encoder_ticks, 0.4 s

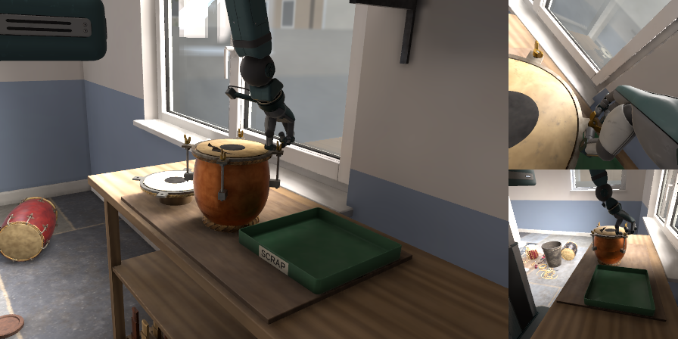R joints -14 65 96 -18 0, 626 161 998, 0 0 -100, 97 25 0, 13, tips 17 27 107, 17 66 108, 6 43 74. Torso joints 939. Camera -34 -671 1274, 55 78 -30, 82 -57 4
1884,2790,3138,1843,2046,13,17,27,107,17,66,108,6,43,74,939

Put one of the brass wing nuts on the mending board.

1884,2790,3138,1843,2046,5,17,32,107,17,61,108,6,43,75,939
